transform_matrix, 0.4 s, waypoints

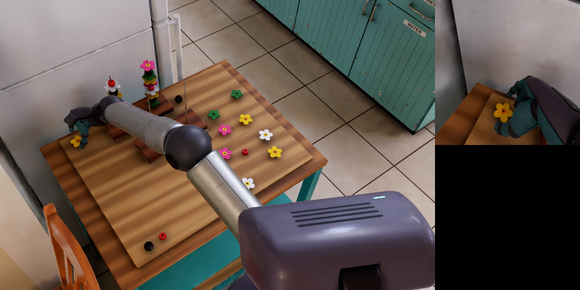R 813 193 49, 4 38 -93, 100 -1 4, 38, tips 15 11 125, 15 83 126, 6 43 74, -10 40 66, -22 39 59. Base. Camera -91 335 1141, 47 -35 -81, -58 -82 2
matrix: -0.009 0.999 0.036 0.813 0.927 -0.005 0.376 0.193 0.376 0.037 -0.926 0.049; gripper: 0.038; thumb: 0.015 0.011 0.125; index: 0.015 0.083 0.126; middle: 0.006 0.043 0.074; ring: -0.010 0.040 0.066; little: -0.022 0.039 0.059
base: 0.000 0.000 0.000

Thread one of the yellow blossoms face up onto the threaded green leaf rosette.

matrix: -0.009 0.999 0.037 0.813 0.926 -0.006 0.376 0.193 0.376 0.037 -0.926 0.036; gripper: 0.031; thumb: 0.015 0.014 0.125; index: 0.015 0.078 0.126; ring: -0.010 0.040 0.065; little: -0.021 0.039 0.059
